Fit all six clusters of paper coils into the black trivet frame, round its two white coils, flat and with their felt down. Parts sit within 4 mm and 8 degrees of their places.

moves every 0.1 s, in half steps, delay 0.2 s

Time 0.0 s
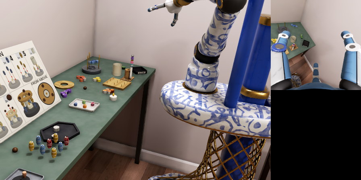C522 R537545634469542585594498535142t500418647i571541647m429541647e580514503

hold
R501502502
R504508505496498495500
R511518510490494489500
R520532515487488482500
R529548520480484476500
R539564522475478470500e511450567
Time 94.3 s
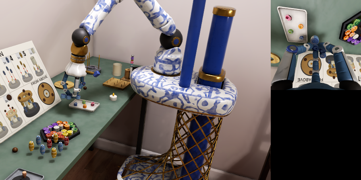C522 R442631537490599497439491421018t500483646i514508646m485508647e494516581

R498522392503502493500
R498524397503500493500
R499524408501500494500
R498522430501500497500
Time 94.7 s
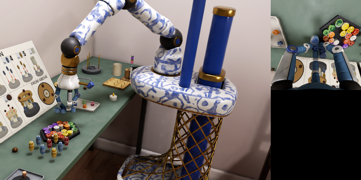C522 R442636513497600500437498422018t500483646i514508646m485508647e489531566

R498516452
R498508475i491495495m510494495
R500502493
hold
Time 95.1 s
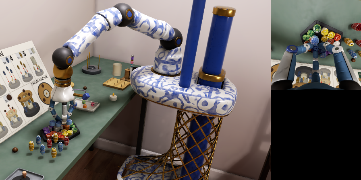C522 R442641497500600502437502422018t500483646i514508646m485508647e488546555

hold
R500500500
R500504500499500503500
R502508499499498503500
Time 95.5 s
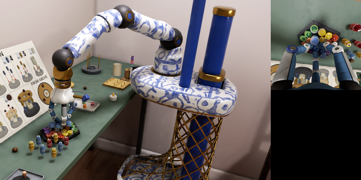C522 R442641497499600502437501422018t500483646i514508646m485508647e489546555

R503510498499496503500
R502510499499496503500
R500510500
R500510500
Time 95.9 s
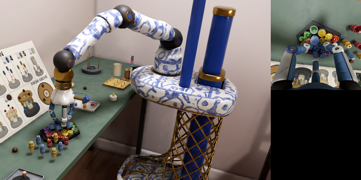C522 R442643497498600501438500421018t500483646i514508646m485508647e489546555

R500510500
R500506500
hold
hold
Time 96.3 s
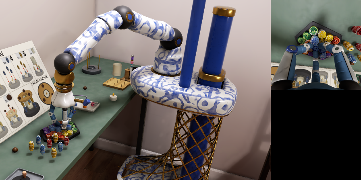C522 R442645497497600501439499421018t500483646i514508646m485508647e489547554

Rt500504499i496497498m505497498
Rt500501500i500500501m501500500
Rt500499500i501501500m499500500
Rt500498500i501501500m499501500
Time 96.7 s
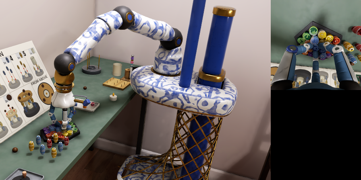C522 R442645497497600501439499421018t500483646i514508646m485508647e489547554

Rt500498499i502501499m498501499
Rt500498500i502501500
Rt500498500i503502500m498501500
hold
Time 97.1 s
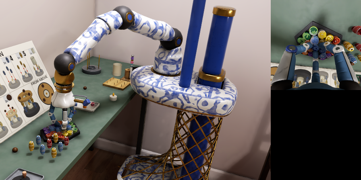C522 R442645497497600501439499421021t500481646i515509646m483509647e489547554

R500496500
R500488500t500499500i502501501
R500474500m499501500
R500460500
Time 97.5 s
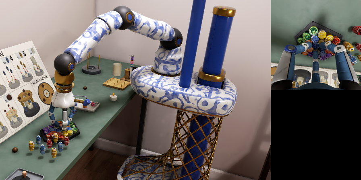C522 R442645497497600501439499421025t500479646i517510646m482509647e489547554

R500452500
R500452500t500500501
R500464500m500501500
R500480500i501500500
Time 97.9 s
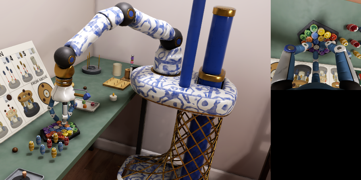C522 R442637496497600501439499421027t500478646i518511646m481510647e490543555

hold
hold
Rt500499500
R502490503498500501500t500495500i504503500m495503500
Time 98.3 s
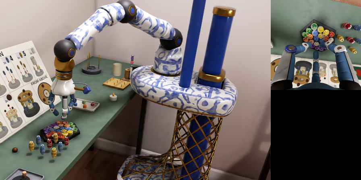C522 R442632496497600501439499421028t500478647i519511646m481511647e490541556

R505472508494500506500t500489500i509505500m491505500
R511452514486500511500t500487500i511506500m489506500
R516438518477500517500
R518432521474500519500i505503500m495503500
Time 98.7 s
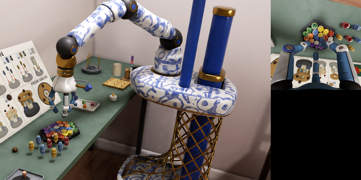C522 R443629497494600498439495421040t500471647i524514646m476514647e491537558

R520434520475500521500
R515444516479500516500
R510456512488500510500
R505472508493500504500
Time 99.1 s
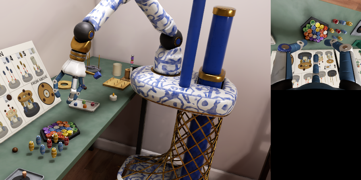C522 R446615501480596480442472424055t500464647i531518647m469518647e500517569

R503488505497500502500
R501498502
hold
hold
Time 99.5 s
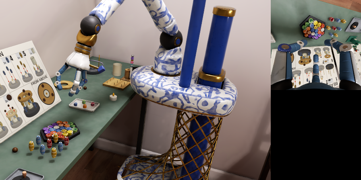C522 R447610502476594475443466425055t500464647i531518647m469518647e505511574

hold
hold
hold
hold
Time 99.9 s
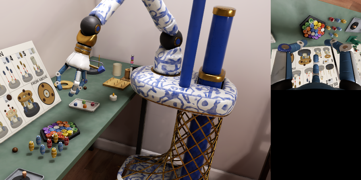C522 R447610502476594475443466425055t500464647i531518647m469518647e505511574

hold
hold
hold
hold
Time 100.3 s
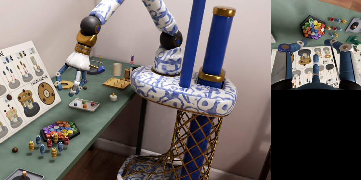C522 R447610502476594475443466425055t500464647i531518647m469518647e505511574

done
